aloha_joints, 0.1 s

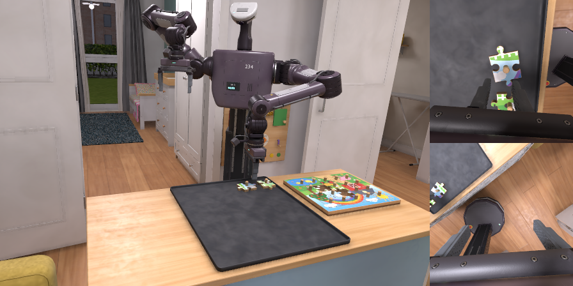R joints -9 135 36 125 -75 48 150, 367 -250 383, 0 0 -100, 0 -100 0, 110. L joints 87 29 -107 103 -73 -7 95, 425 96 68, 0 1 -100, -93 -38 0, 36. Torso joints 760. Base. Camera 1642 121 547, -95 -14 -28, -16 99 5
[1.516, 0.512, -1.867, 1.796, -1.270, -0.123, 1.662, 0.33, -0.150, 2.365, 0.628, 2.183, -1.312, 0.834, 2.624, 1.00, 0.760, 0.000, 0.000, 0.000]

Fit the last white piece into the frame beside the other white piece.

[1.485, 0.466, -1.871, 1.756, -1.250, -0.143, 1.668, 0.33, -0.150, 2.365, 0.629, 2.183, -1.312, 0.834, 2.624, 1.00, 0.761, 0.000, 0.000, 0.000]
